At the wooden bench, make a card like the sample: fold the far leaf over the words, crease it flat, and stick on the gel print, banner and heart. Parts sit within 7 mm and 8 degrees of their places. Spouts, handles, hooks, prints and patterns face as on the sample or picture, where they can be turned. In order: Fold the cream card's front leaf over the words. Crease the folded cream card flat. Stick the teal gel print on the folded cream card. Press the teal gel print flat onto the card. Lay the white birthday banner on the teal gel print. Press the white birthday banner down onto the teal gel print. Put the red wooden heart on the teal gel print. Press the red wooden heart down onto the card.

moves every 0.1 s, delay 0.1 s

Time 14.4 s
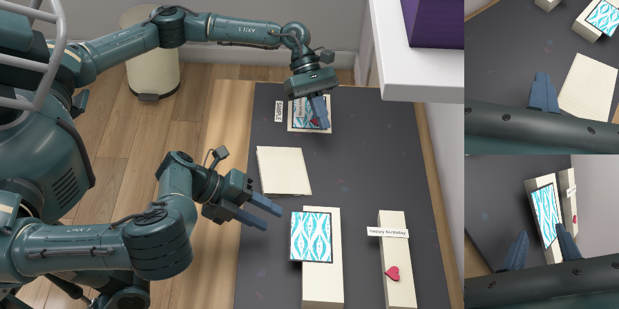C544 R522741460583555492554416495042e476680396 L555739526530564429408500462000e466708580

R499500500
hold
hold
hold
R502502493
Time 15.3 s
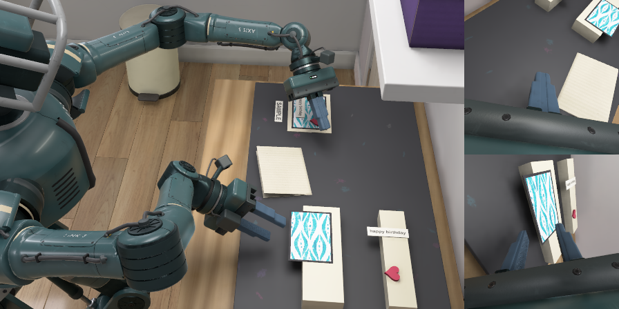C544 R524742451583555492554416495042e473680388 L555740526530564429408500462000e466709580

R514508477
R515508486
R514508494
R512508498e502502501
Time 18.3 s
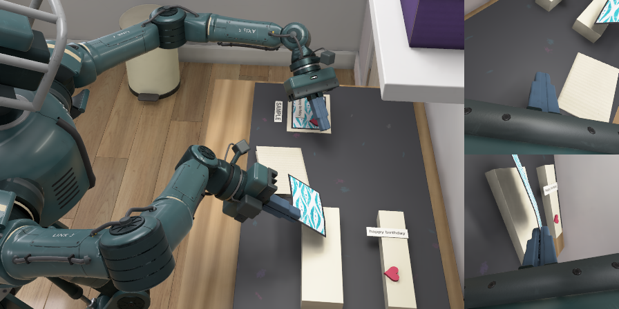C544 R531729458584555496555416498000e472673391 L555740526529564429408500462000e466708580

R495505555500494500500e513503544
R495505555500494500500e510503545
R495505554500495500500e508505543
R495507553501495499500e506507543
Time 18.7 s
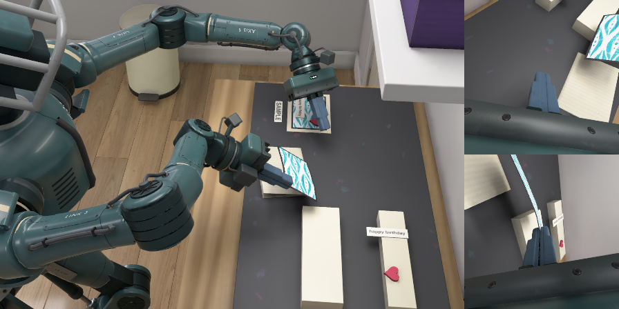C544 R530732481584555502555416502000e477675410 L555740526529564429408500462000e466708580

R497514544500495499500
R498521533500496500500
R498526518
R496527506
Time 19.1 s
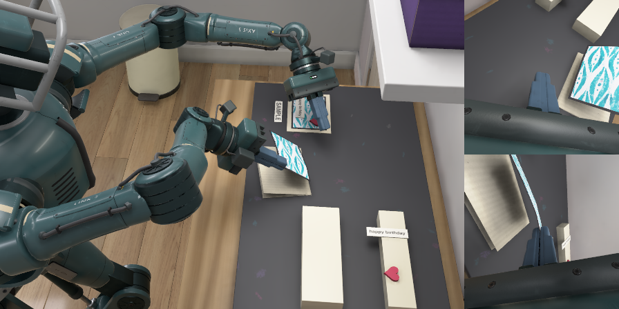C544 R529740495583555506555416505000e479681422 L555740526529564429408500462000e466708580

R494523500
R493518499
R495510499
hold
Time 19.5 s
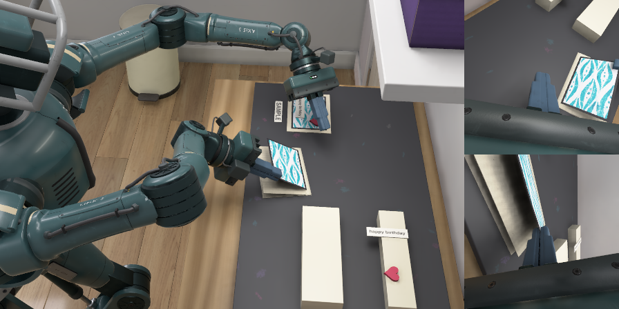C544 R526747495584555507554416504000e480685424 L555740526529564429408500462000e466708580

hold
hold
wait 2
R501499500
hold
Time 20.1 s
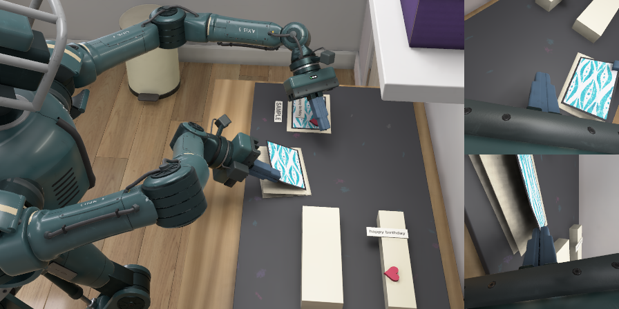C544 R526747495583555507554416504000e480685424 L555740526529564429408500462000e466708580

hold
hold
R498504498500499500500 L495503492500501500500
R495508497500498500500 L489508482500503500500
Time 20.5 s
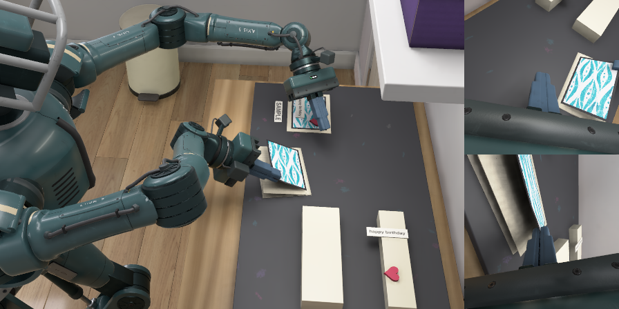C544 R526748495584555507554416505000e480685423 L554740525529564429407500462000e465709580

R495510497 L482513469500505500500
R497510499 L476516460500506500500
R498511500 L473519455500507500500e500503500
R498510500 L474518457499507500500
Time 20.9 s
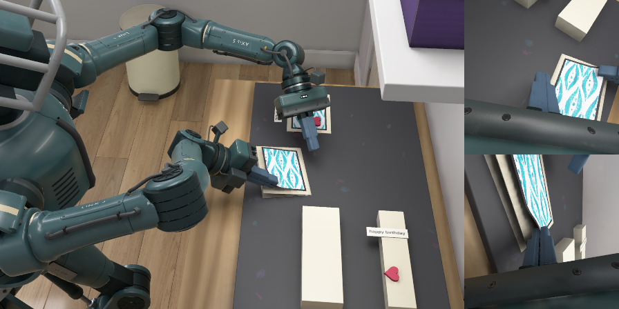C544 R525752494583555508554416505000e481687423 L545747510523565427405500470000e465711581

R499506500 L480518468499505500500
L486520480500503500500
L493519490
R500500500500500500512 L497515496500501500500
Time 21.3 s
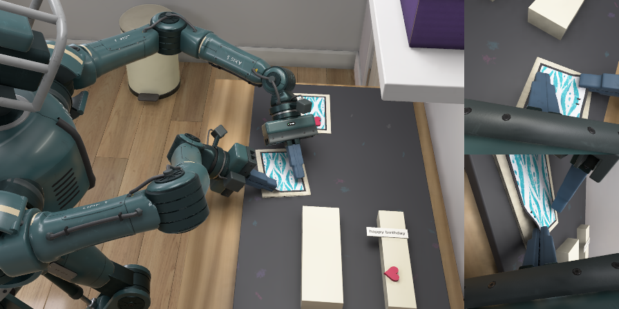C544 R524754494583555508555416505000e481688424 L539753499520564426403501474000e465713580

L498513500
hold
hold
R498501500
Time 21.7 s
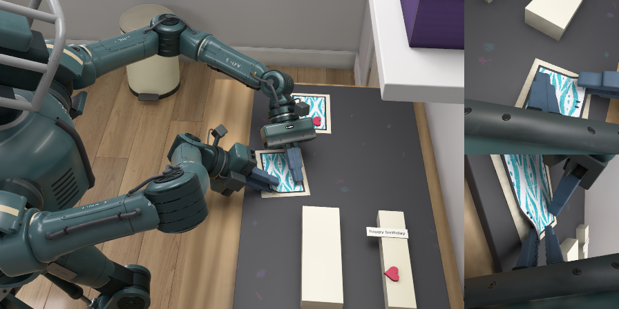C544 R524753494584554508554416505012e481688424 L539754499520563425403501475000e465714580

R494500499
R488498498 L498513501
R484494494 L491513499
R482489488 L482513497
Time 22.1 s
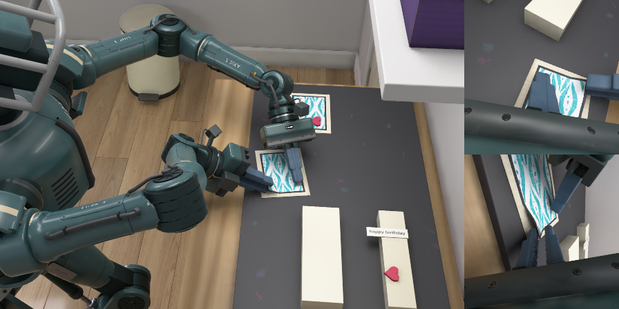C544 R520752493584554508554416505012e481687423 L538754499521562425403501475000e465714581

R481484481 L474512495502498502500
R482481478e495480480 L471512494502496502500
R486484480e495483482 L473512496502496503500
R491489486e496488488 L478512501502496503500
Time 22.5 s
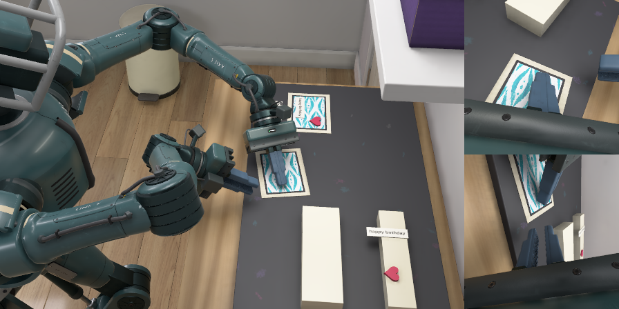C544 R512745485584554508554416505012e479680415 L527754496524562426404501470000e459712586

R496495493 L492512510502496502500
L507512517502495502500
L519512520502495502500
L524512521503495502500
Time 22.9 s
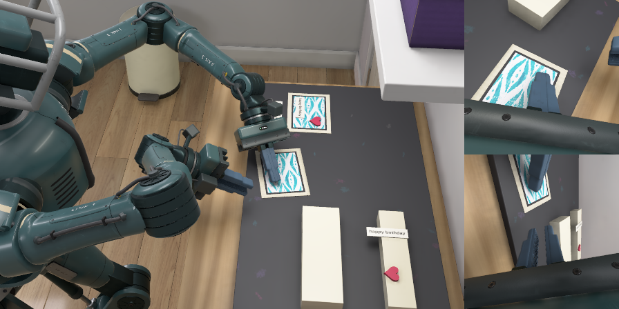C544 R510743483584554508554416505012e478678414 L529754501529562427407501464000e457711589

L525513521503496502500
L523513524502495503500
L515513527502495503500
L506513529502495502500
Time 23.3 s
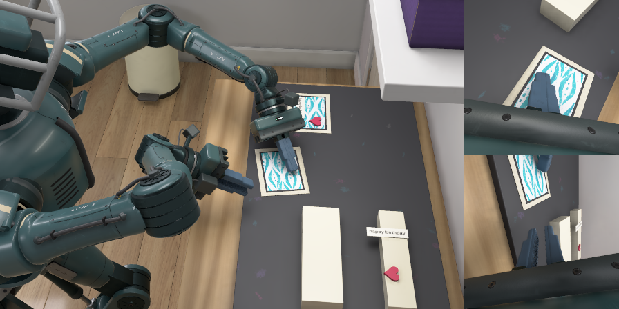C544 R510743483584554508554416505012e478678414 L538754510533562429409500458000e457712588

L496513528502495502500
L489513524502495502500
L484513515502495502500
L482512507502496503500
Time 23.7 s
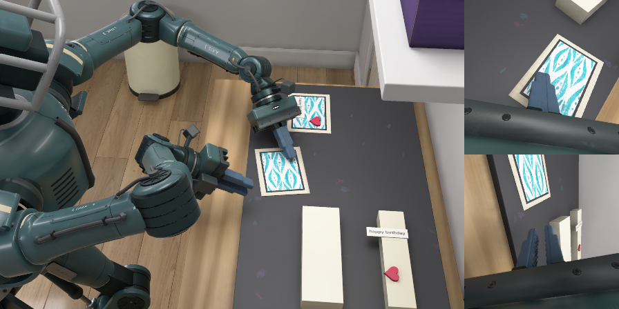C544 R510743483584554508554416505012e478678414 L535754519539562432413501451000e450712594

L487512503
hold
L498512501502500502500
hold
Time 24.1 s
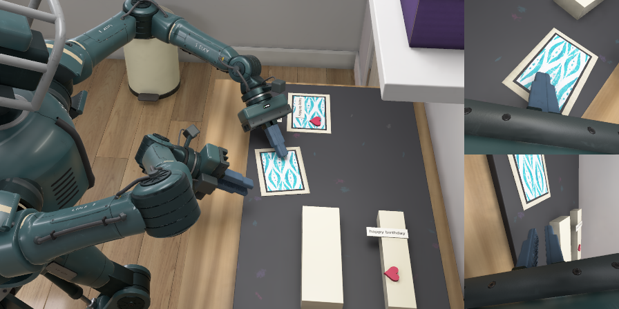C544 R510743483584554508554416505012e478678414 L532754519540562433414501449000e447711596

hold
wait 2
R501502501
hold
hold
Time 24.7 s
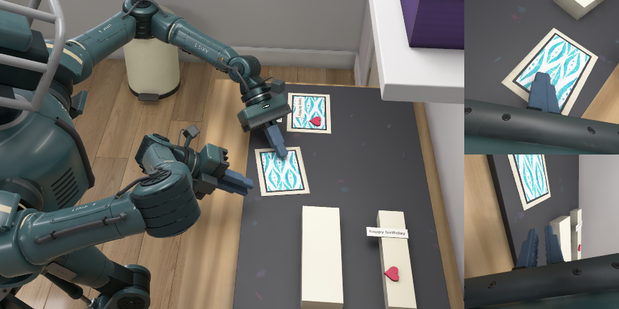C544 R510743483584554508554416505012e478678414 L532754519540562433414501449000e447711596

hold
R502500494505504501488 L499503502
R503498487511508502500 L499491502502500503540e501491500
R504497482514510503500 L502474499503500501540e503485499
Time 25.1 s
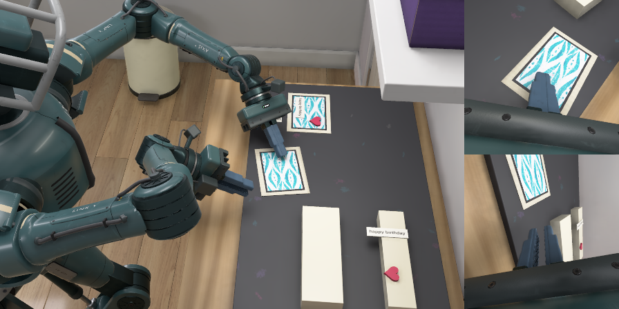C544 R511743481583555507555417496001e479679411 L531753519539564433414499449001e447710596

R502496480515510503500 L504460493503500497540e503482498
R502496480515511503500 L508463483505501492538
R503497480515511503500 L513474473509501488500
R503497480515511503500 L515486467511501486500
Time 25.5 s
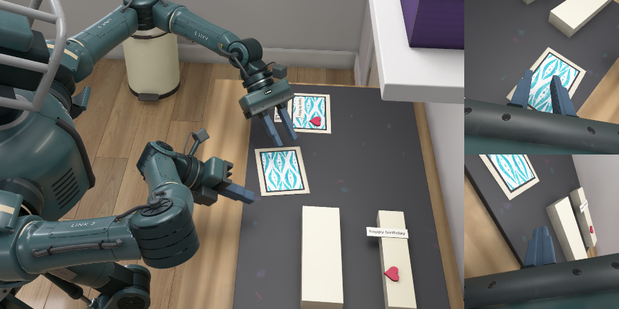C544 R512741472582557507556423470000e478682400 L534739513545565438414512450037e451703593

R502497480515511503500 L515493466512501485500
R502497480514511503500 L515497466513502486500
R503497480515512502500 L516497466513502486500
R503497480515512502500 L516497466514501487500
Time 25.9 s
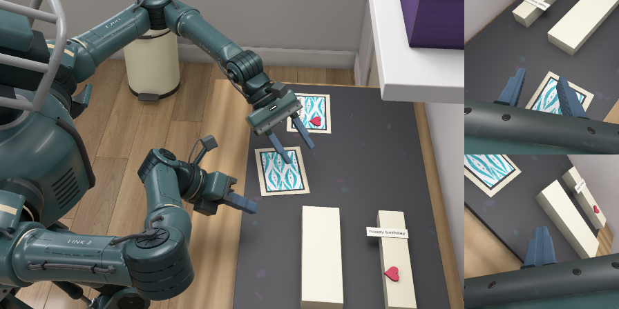C544 R513740464581558506552434445000e476686389 L541736498557565449418538457048e462698583

R502497480514511503500 L515498467515501488500e525486468
R502497480514511503500 L516498466515501489500e525485463
R502498479515512502500 L516498466516501490500
R503498479514512502500e490506478 L516498466517501491500
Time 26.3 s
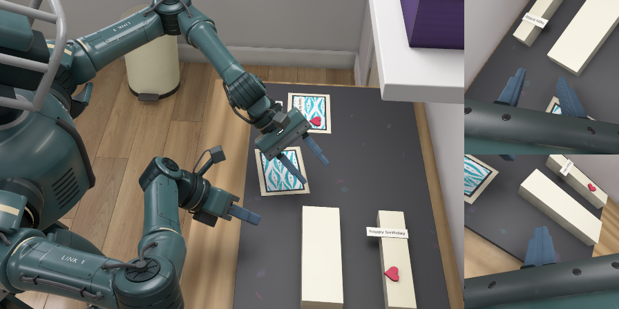C544 R514739455580560506543450425000e472690379 L547736484566565462425559469048e473692568

R503497479514512502500e489505480 L516499467517502491500
R502496480514512503500e488505478 L518501468517502492500
R502498480514511503500e487508479 L519503470518501493500
R502498479514512502500e487508480 L521504471518501494500
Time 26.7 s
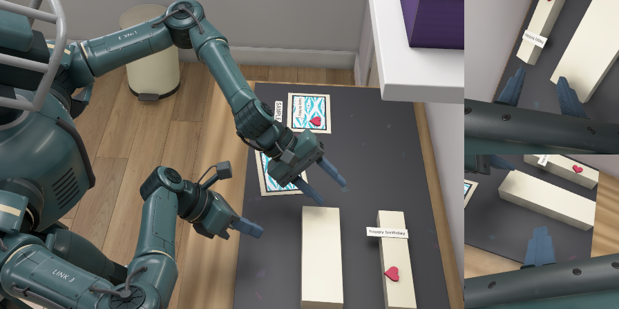C544 R515737447578562505530469410000e467692370 L555736470573564477432572487048e480689547

R502498479514512502500 L522506473518501496500
R502497479514512502500 L520507478515501497500
R502498479514512502500 L516507484512501498500
R502498481513511502500 L509504491
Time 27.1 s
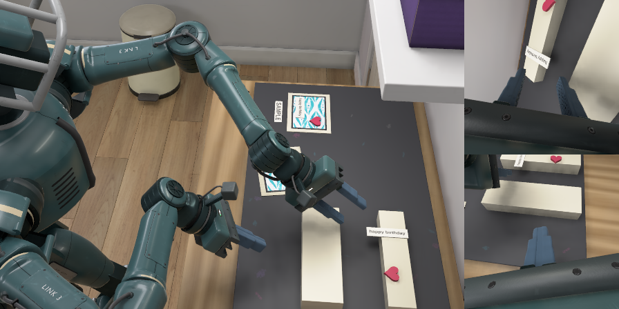C544 R516736438577563504514489402000e461696362 L563739460576565491435576505048e482690528

R502498484511510502500 L503501497502500499500
R501498490507506501500
hold
hold
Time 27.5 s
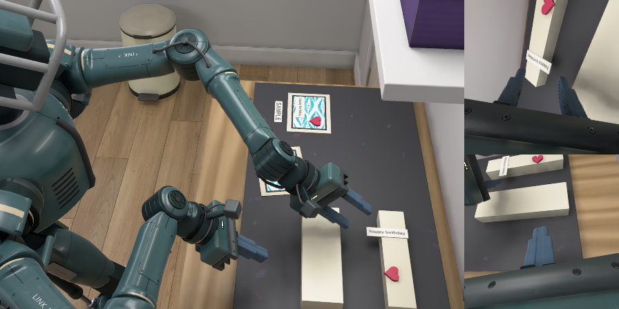C544 R516736433577564504505500400000e457697358 L564739460576564492436577506048e482690526

hold
hold
hold
R499500500
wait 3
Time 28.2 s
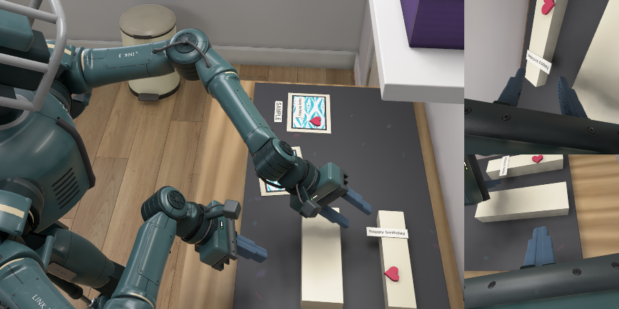C544 R516736433577564504505500400000e457697358 L564739460576564492436577506048e482690526

L506504498500499500500
L513509497
L516513497500499500500
L515512498500499500500
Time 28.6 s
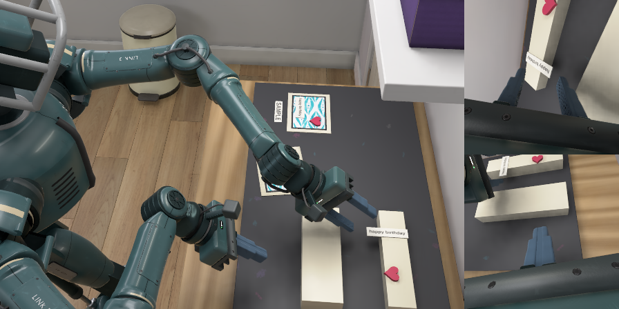C544 R516736433577564504505500400000e457697358 L568742459576564493436577505048e483694522

L513512498
L512510498
L507506499
hold
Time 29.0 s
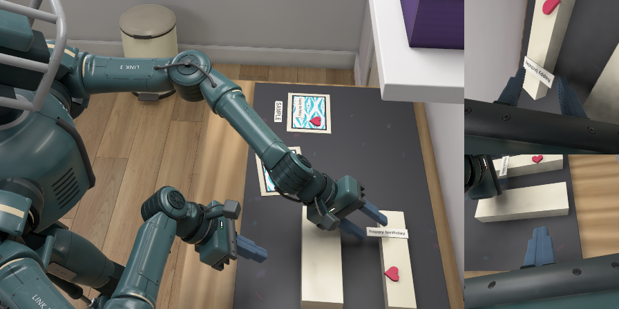C544 R516736433577564504505500400000e457697358 L573746458576565493436576505048e483698518

hold
L500500500500500500460
L500500500500500500460
L500500500500500500460
L500499500500500500465
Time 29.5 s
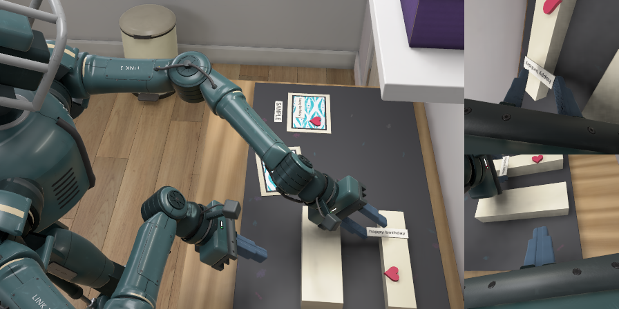C544 R516736433577564504505500400000e457697358 L572747459576565493435576505031e483698518

hold
L500500499
hold
hold
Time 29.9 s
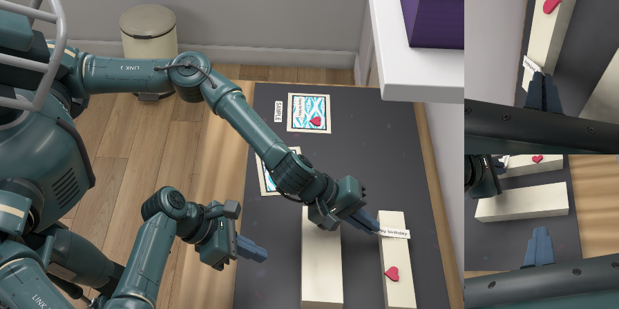C544 R516736433577564504505500400000e457697358 L573746458576565494436576505001e483698518

hold
hold
L501493500
L501485500
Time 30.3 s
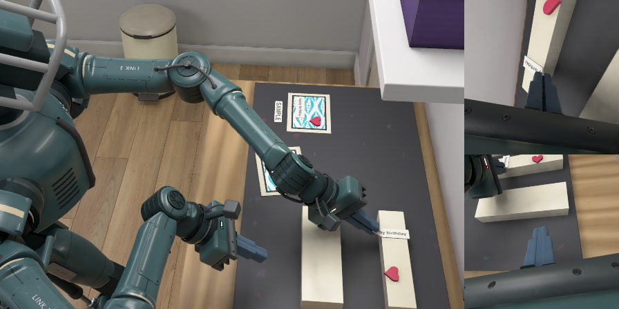C544 R516736433577564504505500400000e457697358 L573746458576565493436576505002e483698517

L502471502500501499500
L500466505500503499500
L492473513500509500500
L483487522500515501500
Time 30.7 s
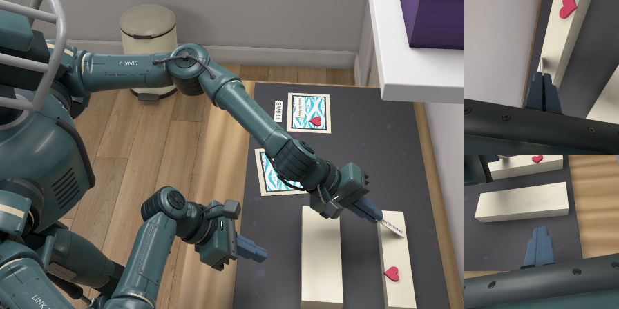C544 R516736433577564504505500400000e457697358 L573735459576564491436577507002e482692523

R501500505 L477496527500519501500
R501501511500499500500 L476500527500519502500
R503503518500498500500 L475501527500519501500
R504504525500497500500e517496518 L475501527500519501500
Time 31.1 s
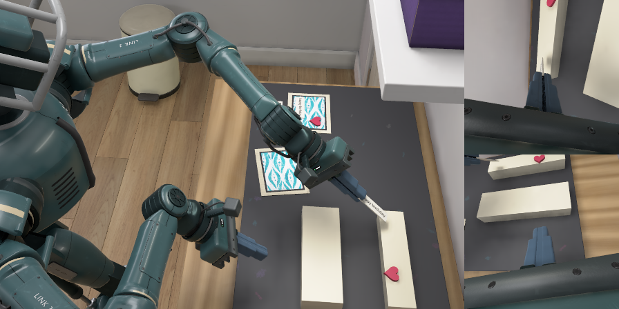C544 R516736436577564505506500400000e461697361 L563732470571565472440576524002e480689548

R505505531500497500500 L475502527500519501500
R505505534500496500500 L476502527500519501500
R505507535500496500500 L476502527500519501500
R505506535500496500500 L476502527501519501500
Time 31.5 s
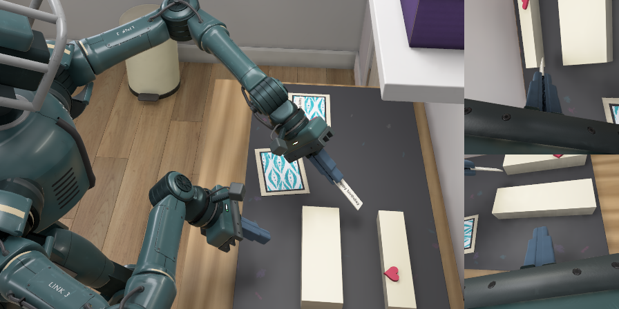C544 R519738449576564509511500401000e469697372 L553733482561565454448576539002e473691567

R505506535500496500500e518501531 L476502527501519501500
R506505535500496500500e516500530 L476502526500519501500
R506506536500496500500e515502531 L476503527500520501500
R505507536500496500500e513503529 L477505527501520501500
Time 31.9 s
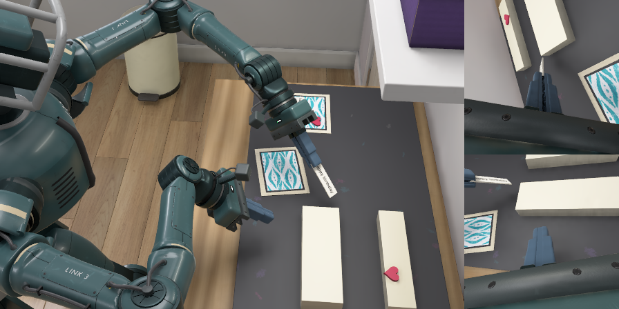C544 R521740464575564512516500401000e477698384 L543733493545565439460576552002e465697580

R505506535500496500500 L478506526501519500500
R505506535500496500500 L477507527501519500500
R505505535500495500500 L478509527500519501500
R505505534500495500500 L478510526500519501500
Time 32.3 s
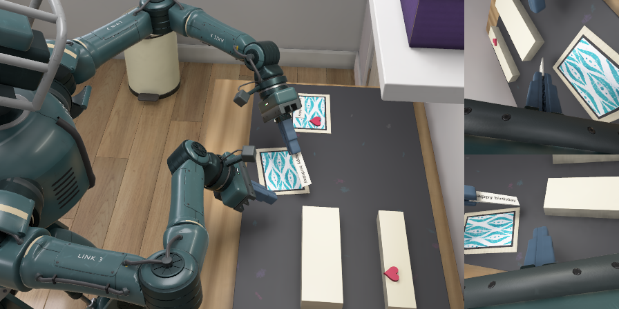C544 R523743479574565516522500402000e481700397 L533736504527566430476575562002e458704588

R505505532500496499500 L478512526501519500500
R504505528501497499500e504503525 L479512525501518500500
R503503520501498500500e502499516 L486517517501513500500
R502502513500498500500 L493522510500507500500
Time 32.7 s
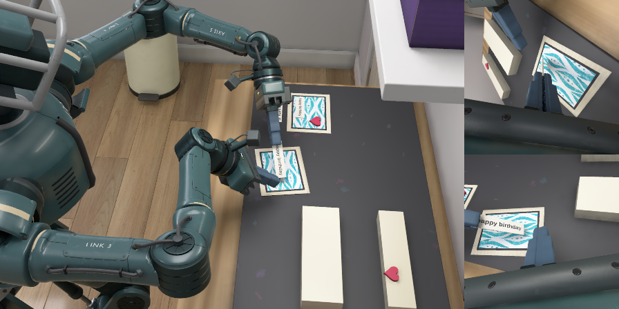C544 R525745492574564521527500404000e483701406 L525741515508567426492575566002e454709591

R501501507 L497520506500503500500
L499514506
L500507504
L500503501
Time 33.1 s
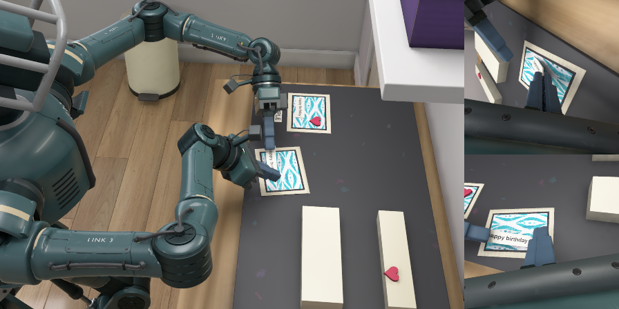C544 R526746494573564521528500404000e483701408 L524748518505566425495575566002e454711591

hold
hold
R500502506 L500502503
R500505514 L500504506
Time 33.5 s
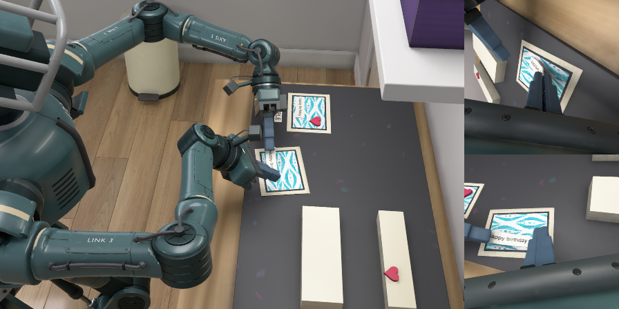C544 R526746494574564522528500404000e483701409 L524748518505567426495575566002e453711591

R499510524 L500507506
R499512528 L500507503
R498515522 L500505501
R499516513
